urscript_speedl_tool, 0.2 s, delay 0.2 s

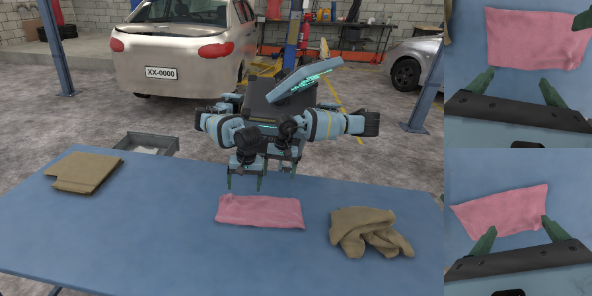R 94 625 777, 1 100 3, -100 1 7, 94. L 238 629 864, -2 100 -9, -97 1 25, 95. Base. Camera 1588, 1 51 86, 100 -2 0

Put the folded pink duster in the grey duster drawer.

speedl(in_tool([0.051, -0.048, 0.085, 0.04, -0.06, 0.00]), a=5) # right
rq_move(37) # right
speedl(in_tool([0.019, 0.068, 0.090, 0.04, 0.15, -0.17]), a=5) # left
rq_move(36) # left
set_base([0.000, 0.000, 0.00])
